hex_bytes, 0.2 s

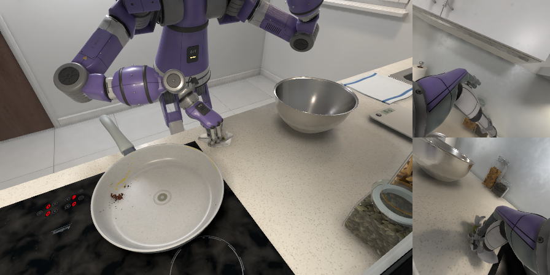R 15 475 573, 14 99 -2, 78 -12 -61, 0, tips 15 39 124, 22 51 126, 5 50 125, -13 47 122. L 307 56 631, -27 40 -88, -89 25 39, 96, tips 15 12 123, 21 -106 124, 4 -106 125, -13 -107 122. Camera 486, -2 63 77, 100 3 0

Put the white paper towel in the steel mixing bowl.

800800800800800800FFF800800800800800800800800800800800800800800800800800800000800800800800800800800800800800800800
